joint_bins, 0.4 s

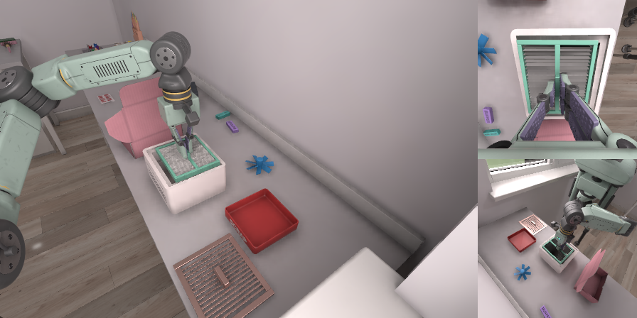R joints -63 107 70 106 67 104 51, 662 46 123, 0 0 -100, -98 18 0, 8. Torso joints 517. Camera 391 -431 534, 54 54 -64, 72 -69 2

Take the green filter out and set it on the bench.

138 137 124 113 122 135 129 0 128
